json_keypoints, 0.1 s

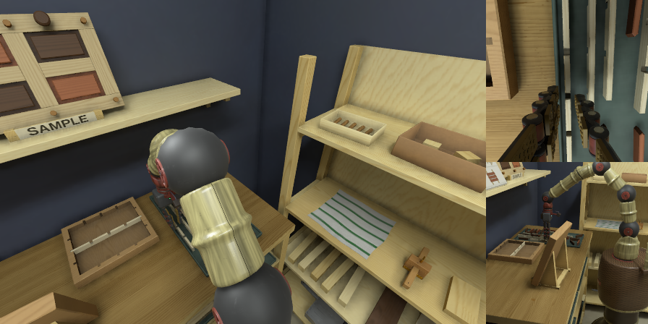R 528 -269 63, 0 0 -100, -34 -94 0, 20. Base. Camera 18 111 771, 39 -71 -59, -88 -48 0
{"arm": {"points": [528.2, -269.3, 182.6, 534.7, -249.9, 62.6, 520.9, -287.9, 62.5]}, "base": [0.0, 0.0, 0.000]}

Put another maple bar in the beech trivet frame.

{"arm": {"points": [528.2, -269.4, 180.8, 534.2, -250.4, 60.8, 520.3, -288.3, 60.9]}, "base": [0.1, -0.1, 0.000]}
